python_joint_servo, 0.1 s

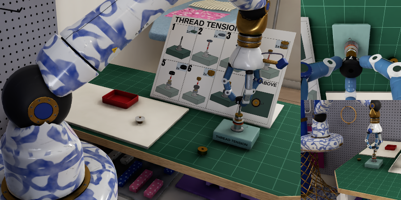R joints 36 48 26 72 -21 65 -159, 591 -207 130, 0 0 -100, -87 50 0, 30, tips 0 -23 146, 20 11 146, -19 11 147. Torso joints 444. Base. Camera -348 -438 551, 80 43 -42, 49 -87 2
arm.servo_j([0.629, 0.831, 0.451, 1.255, -0.367, 1.133, -2.775])
arm.gripper.move(0.030)
arm.move_thumb(0.000, -0.023, 0.146)
arm.move_index(0.020, 0.011, 0.146)
arm.move_middle(-0.019, 0.011, 0.147)
torso.move(0.444)
base.move(0.000, 0.000, 0.000)

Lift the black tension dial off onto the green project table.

arm.servo_j([0.626, 0.810, 0.454, 1.290, -0.365, 1.121, -2.760])
arm.gripper.move(0.015)
arm.move_thumb(0.000, -0.021, 0.145)
arm.move_index(0.015, 0.008, 0.144)
arm.move_middle(-0.013, 0.008, 0.145)
